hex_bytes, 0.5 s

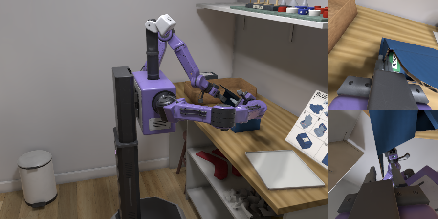R 383 571 1638, -28 1 96, -61 77 -19, 44. L 354 660 1844, 77 60 21, 28 -3 -96, 6. Base. Camera 778, 0 37 93, 100 1 0

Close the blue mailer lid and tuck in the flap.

7FE8067FC800800800FFF7FB8047FC81A8057F6B8F800800800
